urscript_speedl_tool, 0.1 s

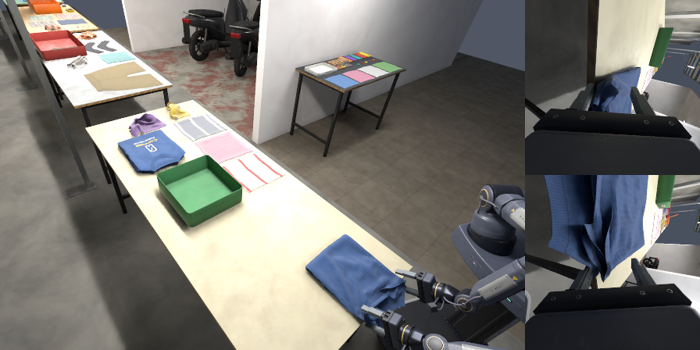R 623 1003 599, -61 50 61, -36 -86 35, 68. L 446 1004 449, -61 50 61, -35 -87 35, 67. Base. Camera 1045, 5 64 76, 100 -8 0

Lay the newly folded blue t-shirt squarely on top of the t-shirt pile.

speedl(in_tool([0.001, -0.026, 0.003, 0.00, 0.00, 0.00]), a=5) # right
rq_move(116) # right
speedl(in_tool([0.003, -0.018, 0.001, 0.07, 0.02, 0.03]), a=5) # left
rq_move(116) # left
set_base([0.000, 0.000, 0.00])
